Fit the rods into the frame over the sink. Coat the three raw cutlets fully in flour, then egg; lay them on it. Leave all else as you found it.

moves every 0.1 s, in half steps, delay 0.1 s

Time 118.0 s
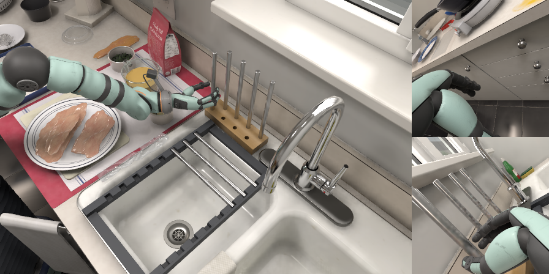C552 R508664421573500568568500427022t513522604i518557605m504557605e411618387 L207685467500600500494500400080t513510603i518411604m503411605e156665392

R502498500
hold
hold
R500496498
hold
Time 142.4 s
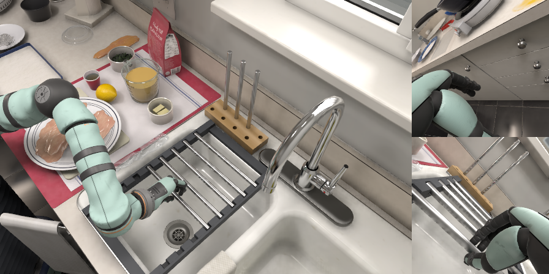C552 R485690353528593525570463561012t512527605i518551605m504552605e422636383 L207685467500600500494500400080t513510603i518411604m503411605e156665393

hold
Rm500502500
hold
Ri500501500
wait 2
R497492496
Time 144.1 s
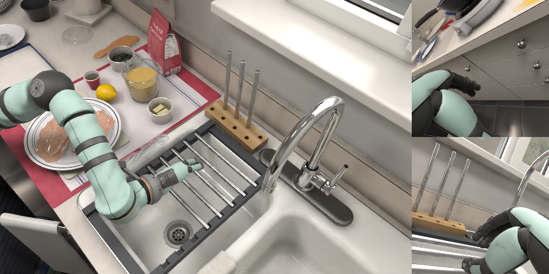C552 R495675364535571561585448511026t512520604i518559605m504558605e420632385 L207685467500600500494500400080t513510603i518411604m503411605e156665393

R537484541550528506500
R537484541550528506500
R537484541550528506500
R535484542550528506500
R535484542551530508500
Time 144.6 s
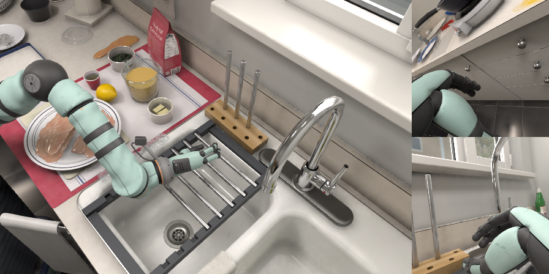C552 R507670377551539577584460464026t512520604i518559605m504558605e417628388 L207685467500600500494500400080t513510603i518411604m503411605e156665393

R536484544551530508500
R536484544548528506500
R537484543546528507500
R540488545540524506500
R540488545531518504500
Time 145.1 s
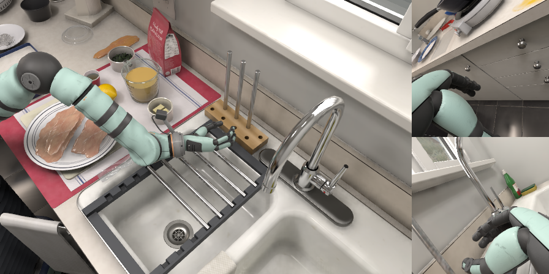C552 R518666389570507571571491430026t512520604i518559605m504558605e415624390 L207685467500600500494500400080t513510603i518411604m503411605e156665392

R538492537519510502500
R532494528506504501500
R520496516502502500500
R507496505
hold
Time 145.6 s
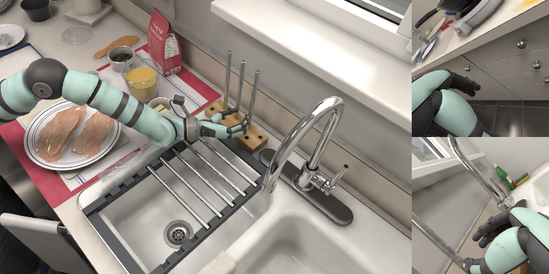C552 R527665398575500566566501425026t512520604i518559605m504558605e417628390 L207685467500600500494500400080t513510603i518411604m503411605e156665392

hold
hold
hold
R510498510i500499499
R521496524t501505500i500496499m500499500
R523496524t501501500i500498500
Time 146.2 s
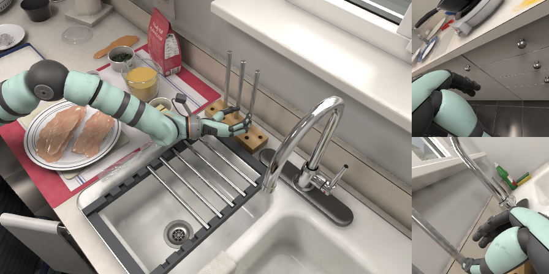C552 R529665399575500566566500425025t512520604i518558605m504558605e418629390 L206685467500600500494500400080t513510603i518411604m503411605e156665392

R518496519500498500500t501503500
R515496515t501508498i500495499m500497499
R513496512t500501500i500499500m500499500
R507496505t500506499i500496499m500498500
R502496500t499496502i500503501m500501501
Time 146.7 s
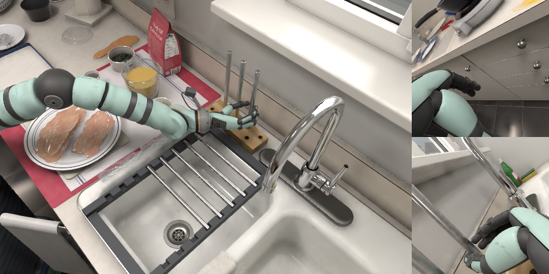C552 R534665405575500567567500425016t513526603i518554605m504556604e421635389 L207685467500600500494500400080t513510603i518411604m503411605e156665392

hold
Rt500495501
hold
hold
hold
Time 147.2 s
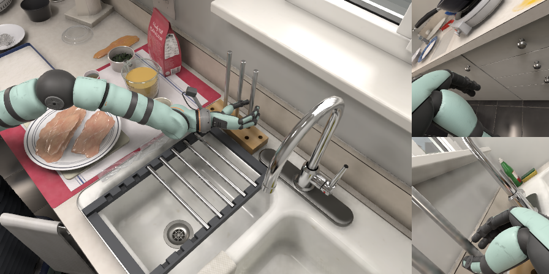C552 R534665405575500567567500425022t513522605i518556605m504557605e421635388 L207685467500600500494500400080t513510603i518411604m503411605e156665392

hold
hold
hold
hold
hold
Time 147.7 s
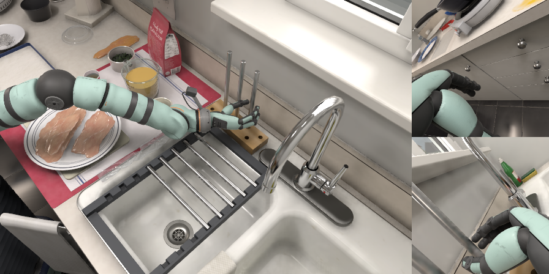C552 R534665405575500567567500425022t513522604i518556605m504557605e421635388 L207685467500600500494500400080t513510603i518411604m503411605e156665392

hold
hold
hold
hold
hold
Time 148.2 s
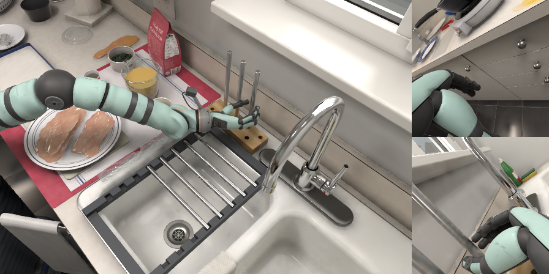C552 R534665405575500567567500425022t513522604i518556605m504557605e421635388 L207685467500600500494500400080t513510603i518411604m503411605e156665392

hold
hold
hold
hold
hold
hold
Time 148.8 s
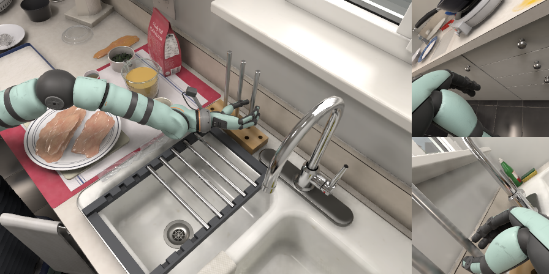C552 R534665405575500567567500425022t513522604i518556605m504557605e421635388 L207685467500600500494500400080t513510603i518411604m503411605e156665392

Rt500505500i500495500m500495500
hold
Rt500505500i500494500m500495500
Rt500505500i500494500m500495500
Rt500504500i500494500m500495500
Rt500504500i500494500m500495500
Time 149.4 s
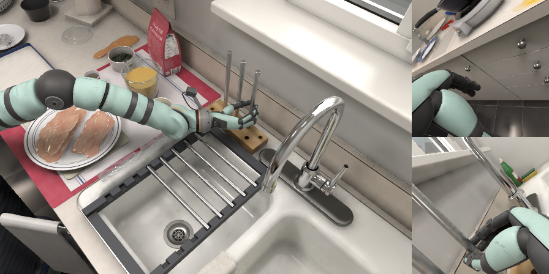C552 R534665405575500567567500425011t513527605i518550606m504551605e421635388 L207685467500600500494500400080t513510603i518411604m503411605e156665392

Rt500502499i500497499m500499499
Rt500509497i499495497m500498498
Rt501515495i499492496m500497498
Rt502518494i499490496m500495498
hold
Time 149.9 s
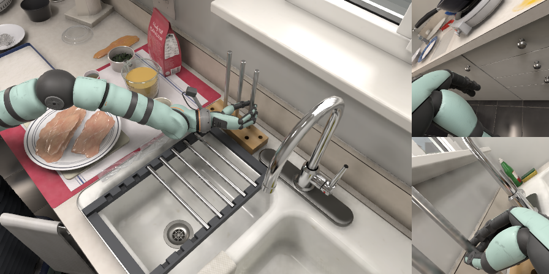C552 R534665405575500567567500425008t513528604i518548605m504549605e421635388 L207685467500600500494500400080t513510603i518411604m503411605e156665392

Ri499489496
hold
hold
R498480498
R498466498
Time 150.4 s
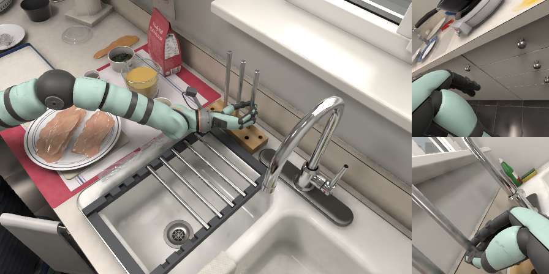C552 R534664405575500567567500425007t513529604i517548605m503549605e421635388 L207685467500600500494500400080t513510603i518411604m503411605e156665392

R497458496
R497458496
R498462498
R498468498
R497480496
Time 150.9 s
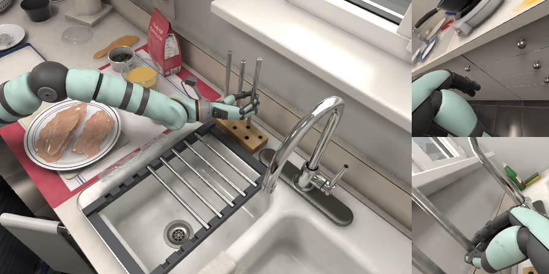C552 R534655405575500567567500425007t513529604i517548605m503549605e419631390 L207685467500600500494500400080t513510603i518411604m503411605e156665392

R500488498
hold
R497496496
hold
hold
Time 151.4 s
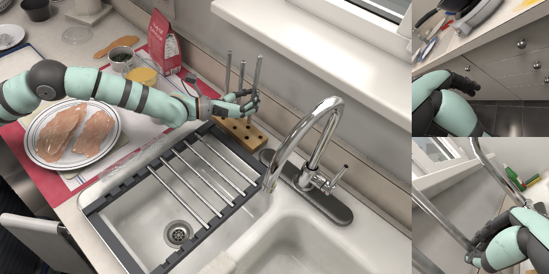C552 R534653405575500567567500425007t513529604i517548605m503549605e418630390 L207685467500600500494500400080t513510603i518411604m503411605e156665392

R476494474
R455492450498500498500
R444492438487494498500
R442498434477486497500
R446504434464478495500
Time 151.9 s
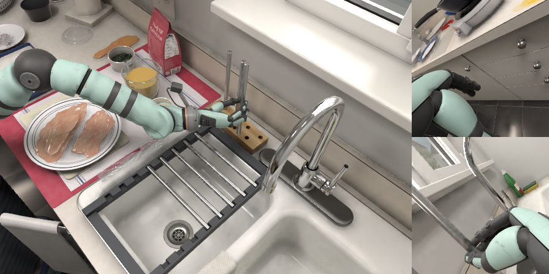C552 R525653394572504569569495428007t513529604i517548605m503549605e414622390 L207685467500600500494500400080t513510603i518411604m503411605e156665392

R453508438454472495500
R453510442450468494500
R453510442450468494500
R453512442450470494500
R452512445450470494500
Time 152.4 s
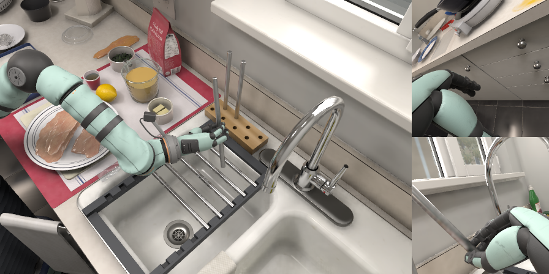C552 R511657379553534578584465458007t513529604i517548605m503549605e412620387 L207685467500600500494500400080t513510603i518411604m503411605e156665392

R452514445450468494500e511514482
R452518445448468494500
R452520446448468494500
R452524446450468494500
R452530446450470494500e524540495
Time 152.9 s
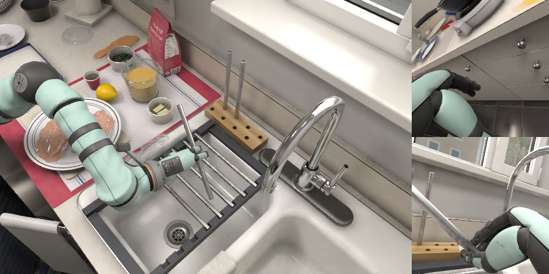C552 R497663364534568565587451505007t513529604i517548605m503549605e416625383 L207685467500600500494500400080t513510603i518411604m503411605e156665392

R453532448450470494500e527546501
R453534448448468494500e524544495
R452536446448468494500e519536492
R455536450454472495500e513528491
R458534455460476496500e509518492
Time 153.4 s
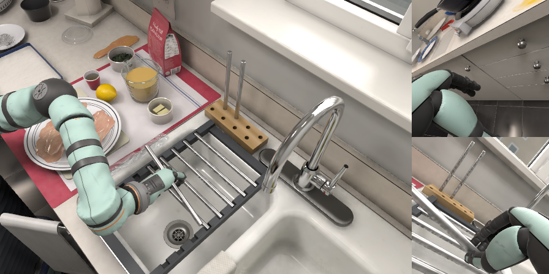C552 R484674349524591535576460551007t513529604i517548605m503549605e421635381 L207685467500600500494500400080t513510603i518411604m503411605e156665392

R472536473473484497500
R487534486487492498500
R495522495
hold
R500498498
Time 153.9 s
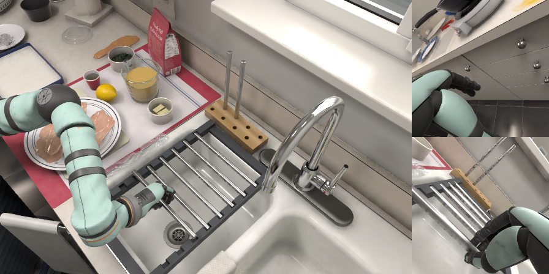C552 R479683344523595522570469565007t513529604i517548605m503549605e423638380 L207685467500600500494500400080t513510603i518411604m503411605e156665393

Rt501516494
hold
hold
R498506498498498502500
R498516498
R500518498
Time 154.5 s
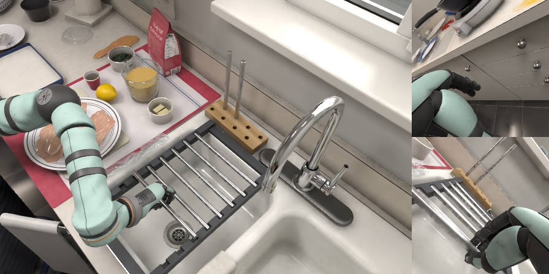C552 R479684344522595521569470565007t513529604i517548605m503549605e423638380 L207685467500600500494500400080t513510603i518411604m503411605e156665393

R500516498
R498514498
R498512498
R498506498
hold
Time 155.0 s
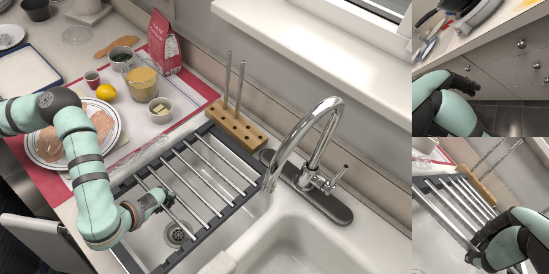C552 R479689344521595521569470565007t513529604i517548605m503549605e423640379 L207685467500600500494500400080t513510603i518411604m503411605e156665393

R500498498
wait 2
Rt501512496i500492497m500496498
Rt500504499i500497499m500499500
Rt500499500i500501500m500501500
Rt500499500i500501500
Rt500498500i500502500m500502500
Rt500498500i500502500m500503500
Rt500495500i500507500m500506500
Rt500493500i500508500m500508500
